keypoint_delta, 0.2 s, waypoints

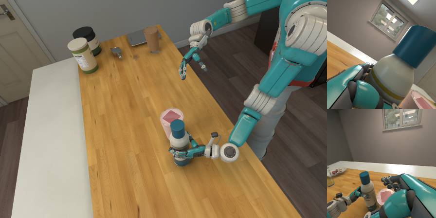R 45 438 499, 26 52 -81, -95 0 -30, 63, tips 10 -8 81, 14 69 82, 3 70 83, -8 70 80, -19 69 68. L -23 594 339, -67 0 74, 74 0 67, 63, tips 10 7 81, 14 -81 75, 3 -72 82, -8 -72 80, -19 -76 62. Camera 769, -10 77 63, 99 13 0

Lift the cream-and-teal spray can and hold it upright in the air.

R500500500 L500500500500500500500500500t500496501i500499500m500501500r500500500l500500500
